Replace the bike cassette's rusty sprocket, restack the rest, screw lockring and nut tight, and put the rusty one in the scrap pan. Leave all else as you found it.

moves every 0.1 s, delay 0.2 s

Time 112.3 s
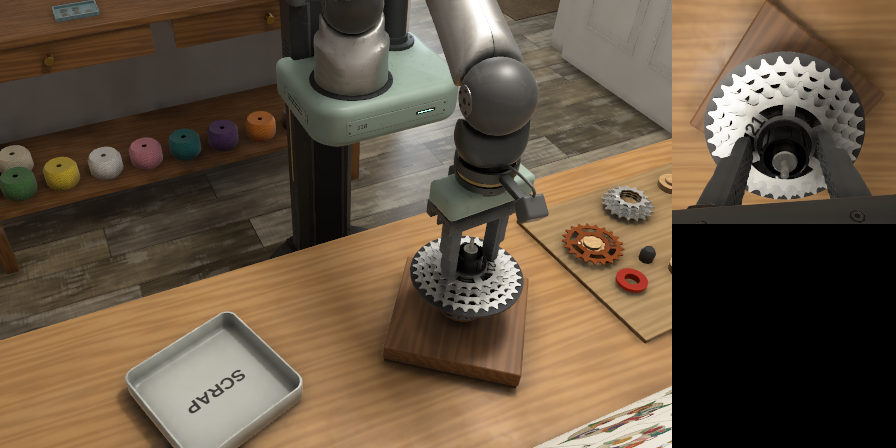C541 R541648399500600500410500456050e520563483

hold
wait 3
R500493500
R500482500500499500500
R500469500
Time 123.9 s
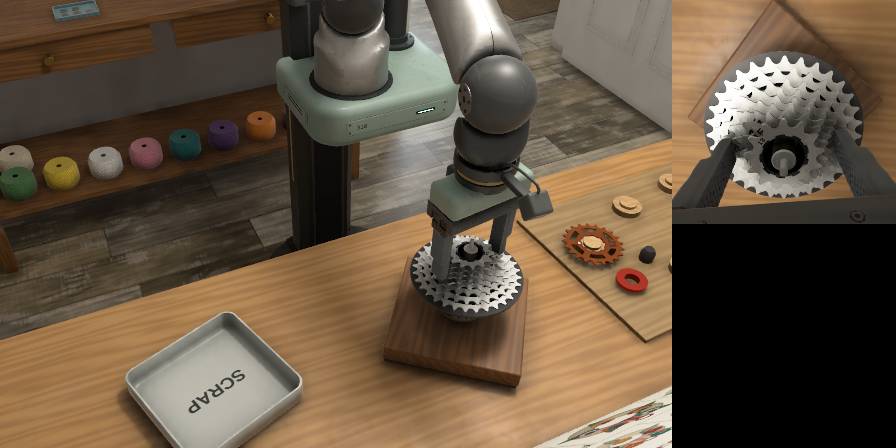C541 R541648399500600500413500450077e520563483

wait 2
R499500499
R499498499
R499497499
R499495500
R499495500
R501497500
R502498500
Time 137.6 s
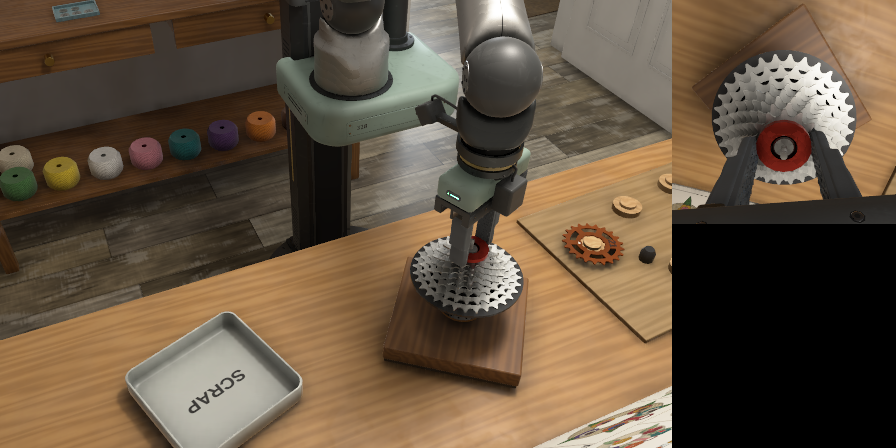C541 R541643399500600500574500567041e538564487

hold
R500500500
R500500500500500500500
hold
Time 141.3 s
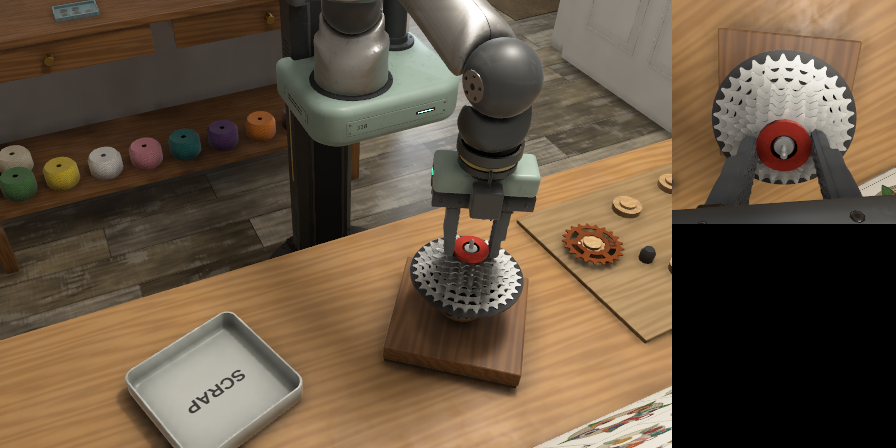C541 R541643399500600500600500492041e504566479

R500500500500500500490
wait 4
R500500500500524500500
R500500500500549500500e507496503
R500500500500557500500
R500500500500557500500
R500500500500557500500
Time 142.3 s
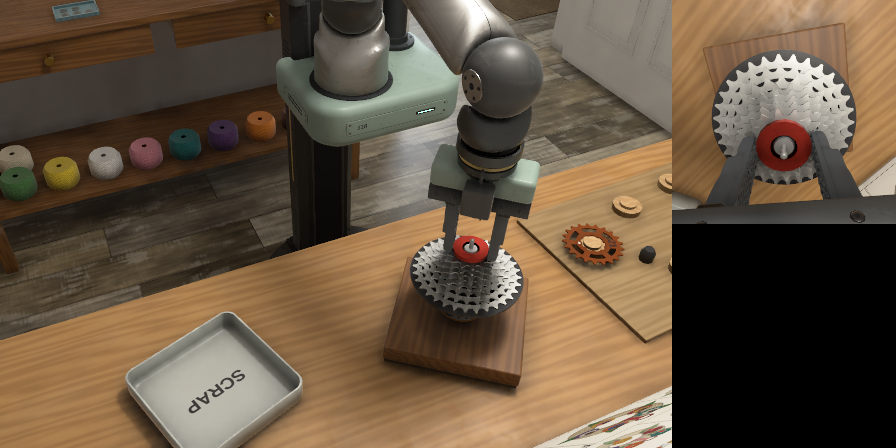C541 R541643399500600500590500457041e505565479

R500500500500556500500
R501500500500557500500
R501500500500557500500
R501501499500557500500
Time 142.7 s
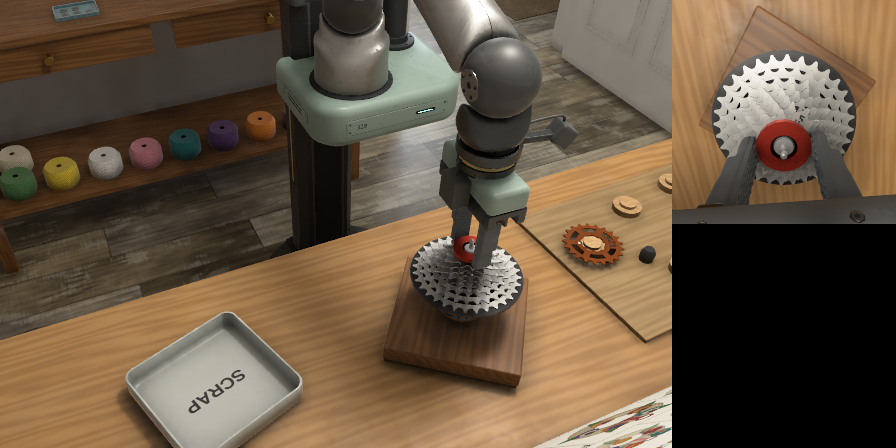C541 R541643399500600500526500403041e511563481

R500501499500557500500
R500501499500557500500
R500501499500557500500
R500501499500557500500
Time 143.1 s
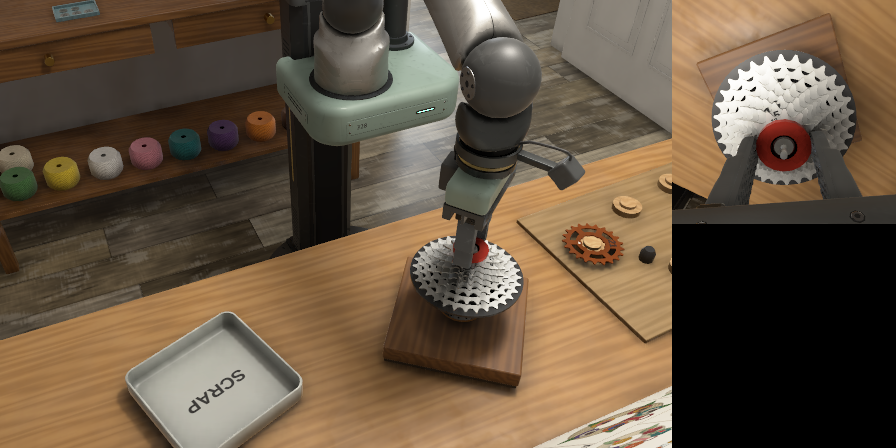C541 R541643399500600500442500418041e516562483

R500501499500557500500
R500501499500557500500
R500501499500557500500
R500501499500557500500
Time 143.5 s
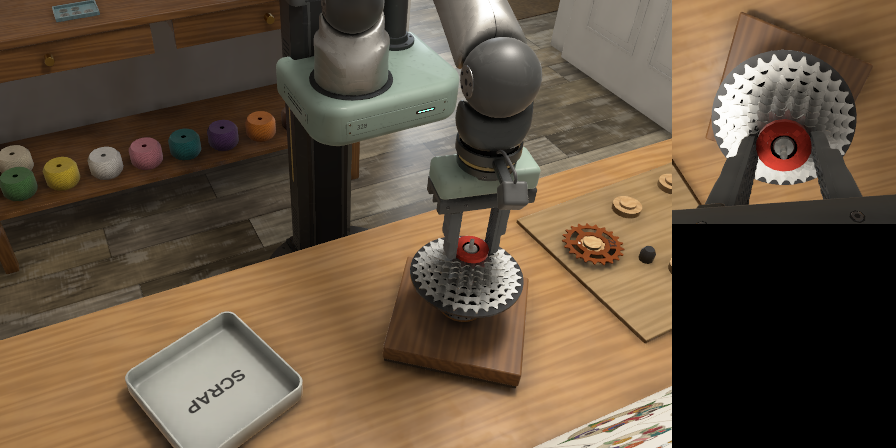C541 R541643399500600500400500492041e522562484

R500501499500557500500
R499501499500557500500
R499501499500557500500
R499501499500557500500
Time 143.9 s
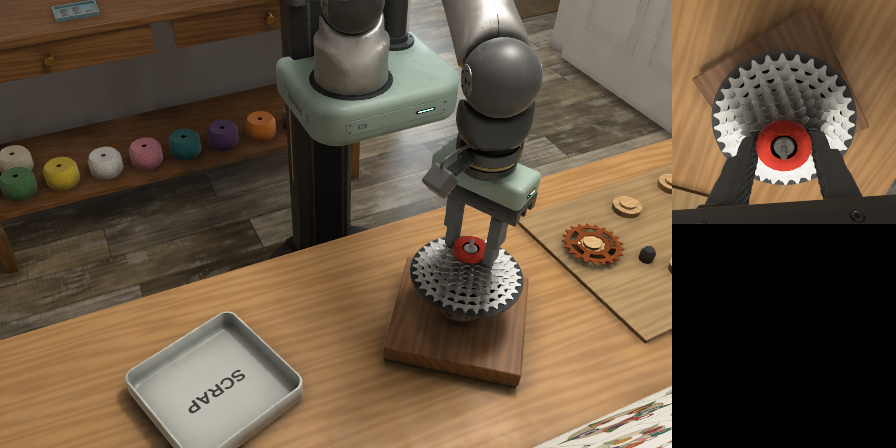C541 R541643399500600500430500571041e528562485

R499501499500557501500
R499501499500557501500
R499501500500555500500
R499501500500549500500
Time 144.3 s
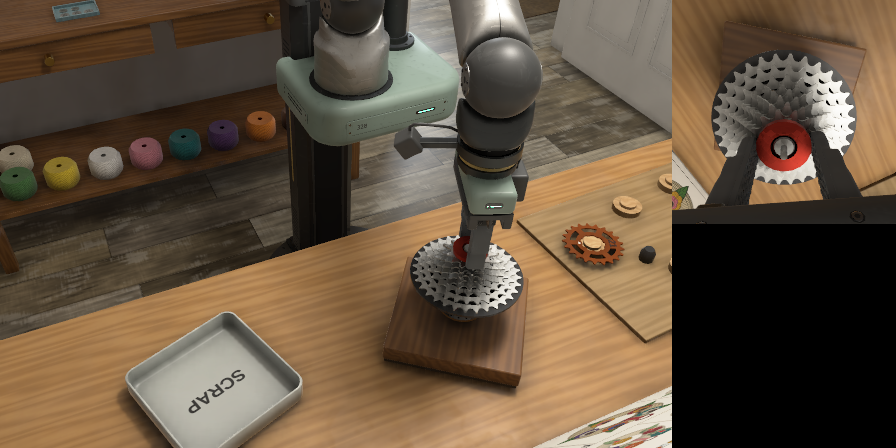C541 R542643399500600500509500600041e533563486

R499501500500541500500
R499501500500530500500
R499501500501520500510
R499501500501510500508
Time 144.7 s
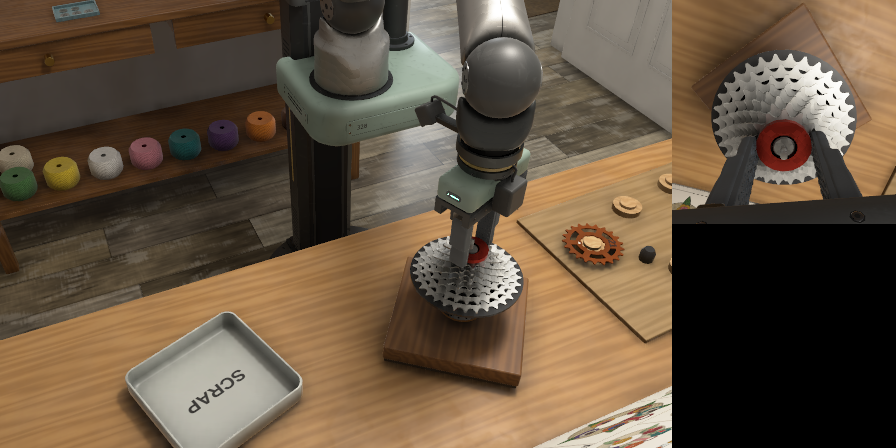C541 R541643399500600500574500567041e538564487

hold
hold
hold
hold
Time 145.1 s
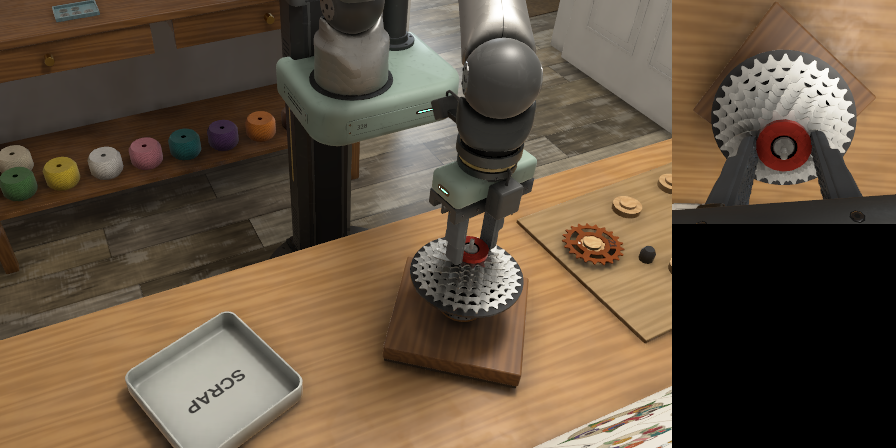C541 R541643399500600500586500552041e540565487

hold
hold
R501500500500476500500
R501500500500451500500
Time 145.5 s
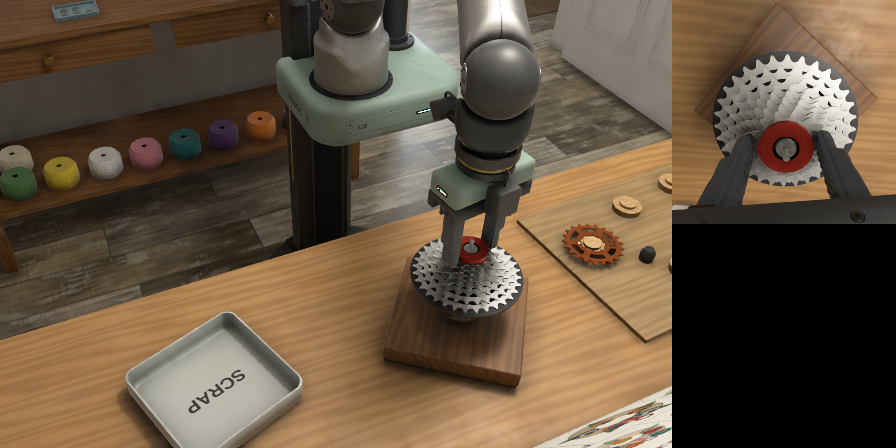C541 R541644399500600500585500552049e539565487

R500499500500443500500
R500499500500443500500
R500500500500443500500
R500500500500444500500
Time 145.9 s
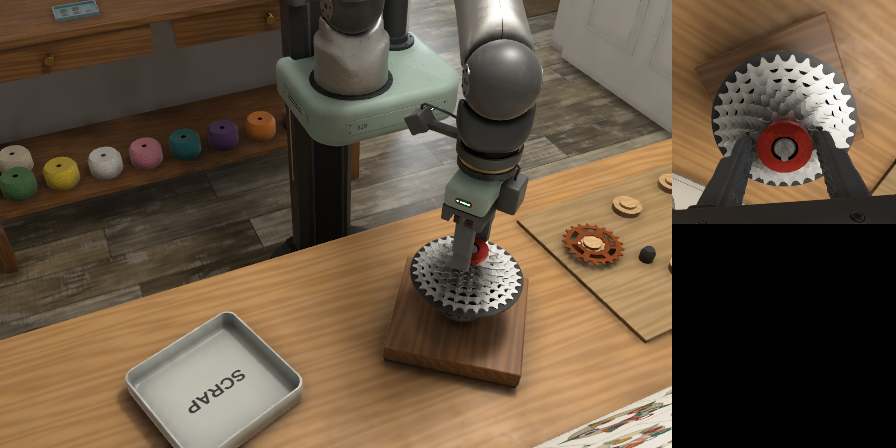C541 R541644399500600500543500590049e536564486

R500500500500444500500
R500500500500443500500
R500500500500443500500
R500499500500443500500
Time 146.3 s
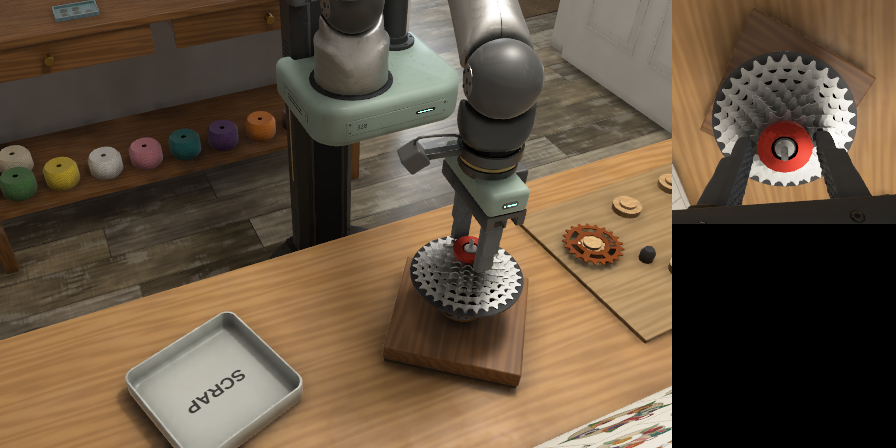C541 R541643399500600500458500591049e530562486

R500500500501443500500
R500500500501443500500
R500500500500443500500
R500499500500443500500
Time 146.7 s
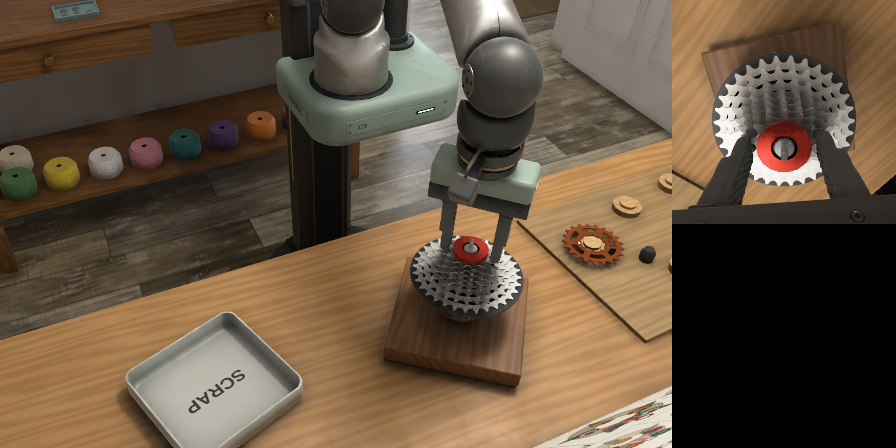C541 R541643399500600500404500526049e525562485

R500500500500443500500
R501501500500443500500
R500500501500444500500e484502496
R500500500501444500500
